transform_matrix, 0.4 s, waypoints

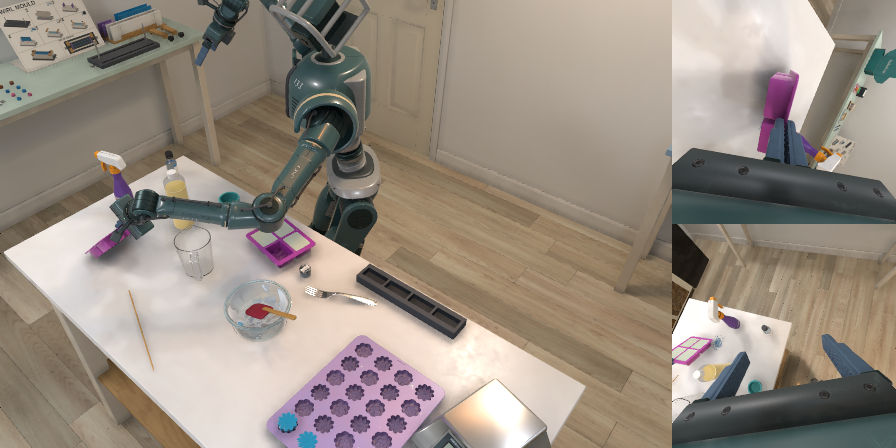R 398 -91 1322, 54 -17 -82, -31 -95 0, 101. L 632 376 1041, 57 -45 -68, 54 -42 73, 3. Base. Camera 106 1601 2053, -4 -76 -65, -100 7 -2
right matrix: 0.785 -0.306 0.539 0.398 -0.252 -0.952 -0.172 -0.091 0.566 -0.001 -0.824 1.322; gripper: 0.101
left matrix: 0.615 0.541 0.573 0.632 0.788 -0.418 -0.452 0.376 -0.005 0.730 -0.683 1.041; gripper: 0.003
base: 0.000 0.000 0.000

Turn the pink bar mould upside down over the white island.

right matrix: 0.785 -0.305 0.539 0.398 -0.252 -0.952 -0.172 -0.091 0.566 -0.001 -0.824 1.322
left matrix: 0.614 0.671 0.414 0.622 0.789 -0.519 -0.329 0.386 -0.006 0.529 -0.849 1.084; gripper: 0.000
